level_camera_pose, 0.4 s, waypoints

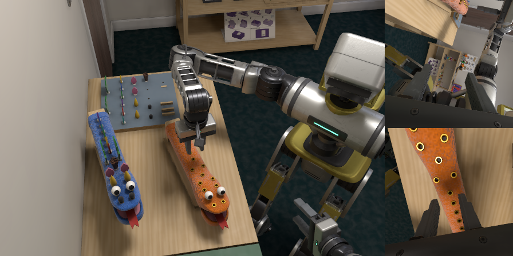R 14 910 702, -1 100 0, -95 0 -33, 31. L 293 904 482, -38 31 88, -11 -95 28, 56. Base. Camera 1107, 0 76 65, 100 -1 0
R503727425499600500405500467031 L573726370462531588489405528056 B500500500

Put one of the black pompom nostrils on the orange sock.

R483733461500600500403500475031
